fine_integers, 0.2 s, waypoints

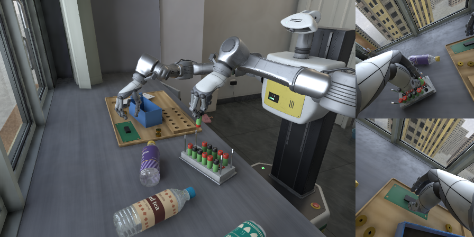R 806 -226 85, 0 16 -99, 100 -8 -1, 31, tips 15 27 134, 26 74 136, 6 75 135, -11 44 71. L 643 66 177, 1 -12 -99, -98 -19 1, 8, tips 16 -38 135, 26 -59 135, 7 -66 136, -11 -47 60. Base. Camera 1076 702 521, -43 -79 -43, -88 48 0
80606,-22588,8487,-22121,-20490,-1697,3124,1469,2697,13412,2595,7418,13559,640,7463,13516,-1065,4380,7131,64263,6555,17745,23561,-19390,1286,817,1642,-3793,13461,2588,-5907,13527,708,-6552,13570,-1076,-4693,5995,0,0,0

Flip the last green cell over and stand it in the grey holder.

82326,-23156,6025,-22994,-21117,-312,3140,1495,2674,13413,2593,7423,13557,637,7452,13514,-1067,4379,7140,64417,7528,13727,24232,-19761,110,0,1443,-4894,13056,2439,-5614,13427,668,-5737,13249,-1074,-4696,5988,17,-11,-1
